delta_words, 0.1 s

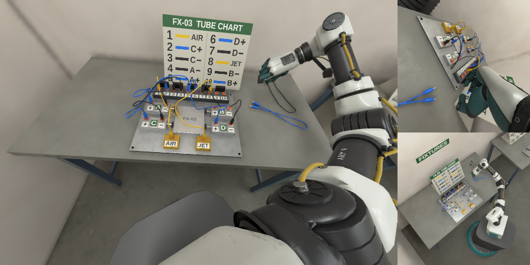R 313 350 507, -16 93 32, -95 -5 -31, 11, tips 17 29 106, 18 65 108, 6 43 74, -10 41 66, -21 39 60. Base. Head -27 48. Camera 487, 6 84 55, 100 -7 0

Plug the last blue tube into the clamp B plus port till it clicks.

R left 1 up 1 close 1t500500500i500499500m501500500r500500500l500500500 B472470529
